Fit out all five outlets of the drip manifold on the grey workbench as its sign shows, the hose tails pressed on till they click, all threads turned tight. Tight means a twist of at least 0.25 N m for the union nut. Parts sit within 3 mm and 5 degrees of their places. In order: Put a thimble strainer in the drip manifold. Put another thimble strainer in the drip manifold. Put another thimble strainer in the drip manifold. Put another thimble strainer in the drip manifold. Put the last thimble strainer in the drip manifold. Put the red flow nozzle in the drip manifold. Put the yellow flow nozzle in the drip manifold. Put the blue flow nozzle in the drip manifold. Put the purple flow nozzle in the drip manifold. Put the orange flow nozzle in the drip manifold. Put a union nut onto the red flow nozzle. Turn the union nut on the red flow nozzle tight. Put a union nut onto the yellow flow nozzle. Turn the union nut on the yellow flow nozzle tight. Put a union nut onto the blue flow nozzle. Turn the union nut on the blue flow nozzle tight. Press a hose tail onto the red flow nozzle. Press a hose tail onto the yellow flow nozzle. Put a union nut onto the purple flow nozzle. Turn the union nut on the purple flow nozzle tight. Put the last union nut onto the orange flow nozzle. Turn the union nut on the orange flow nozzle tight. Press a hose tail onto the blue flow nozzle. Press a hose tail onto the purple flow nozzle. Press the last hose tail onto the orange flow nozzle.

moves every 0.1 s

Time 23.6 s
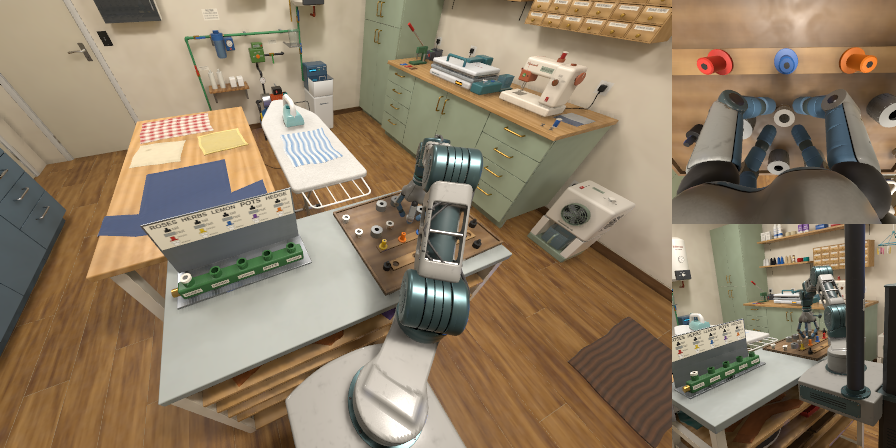C546 R572666423500600500407500537037t500472657i528500657m500528657r472500657e557572358 E477546

R500502500t500500501i500500501m500500501r500500501
hold
Rt500504501i497500501m500496501r503500501
Rt500505500i495500500m500495500r504500500
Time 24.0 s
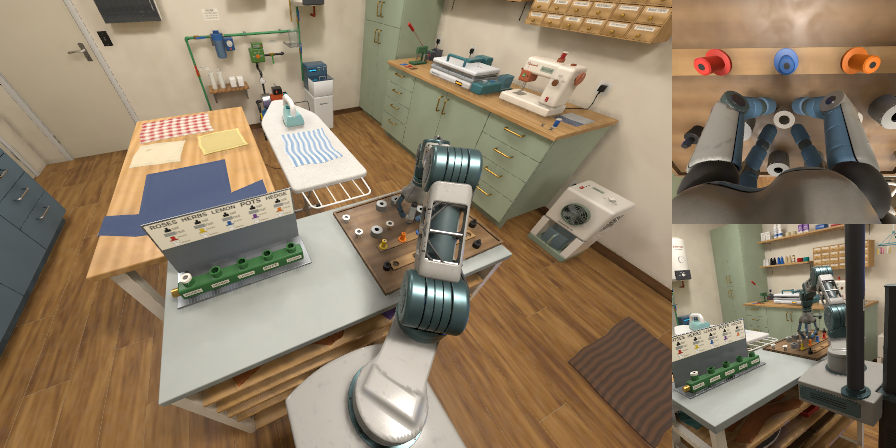C546 R572666423500600500407500537035t500473658i527500658m500527658r472500658e557572358 E477546

Rt500506500m500494500r505500500
Rt500506500i494500500m500494500r505500500
Rt500506500i495500500m500495500r505500500
Rt500501499i498500500m500500499r505500500
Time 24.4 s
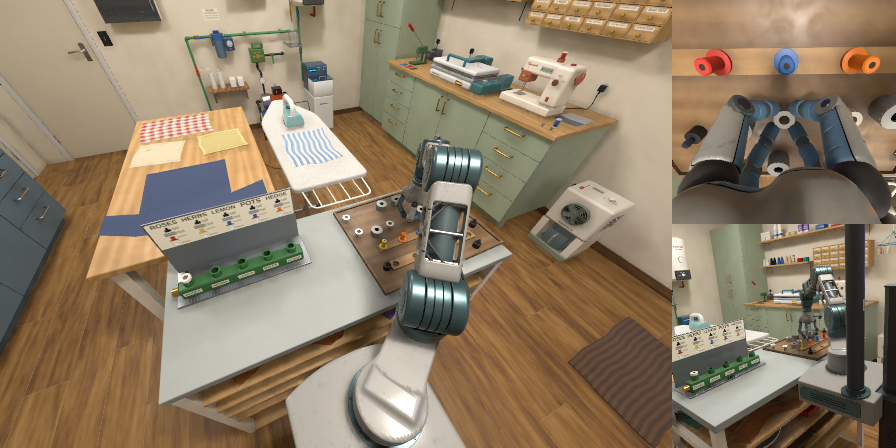C546 R572666423500600500407500537024t500479658i522500658m500522658r477500658e557572358 E477546

Rt500503498i498500499m500496498r502500499
Rt500507497i492500496m500490496r507500497
Rt500511496i486500494m500484494r512500494
Rt500512495i483500492m500482492r515500493
